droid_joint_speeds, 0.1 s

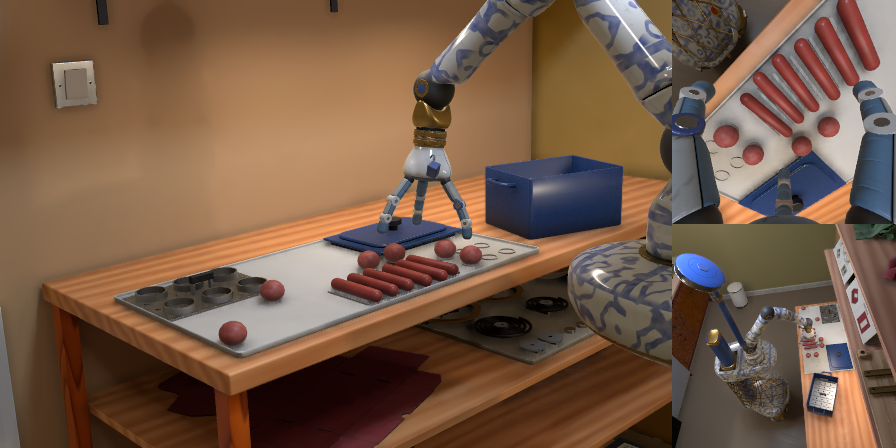R joints -12 30 -2 103 13 45 -17, 514 125 97, 1 15 -99, 95 31 5, 142, tips 0 -87 143, 76 44 144, -76 44 144. Torso joints 580. Base. Camera -552 1283 505, 72 -64 -25, -67 -74 -4

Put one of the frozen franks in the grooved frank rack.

[-0.30, 0.15, -0.07, -0.10, 0.13, -0.05, -0.41, 0.00, 0.000, 0.000, 0.000, 0.000, 0.000, 0.000, 0.000, 0.000, 0.000, 0.005, 0.000, 0.000, 0.00]
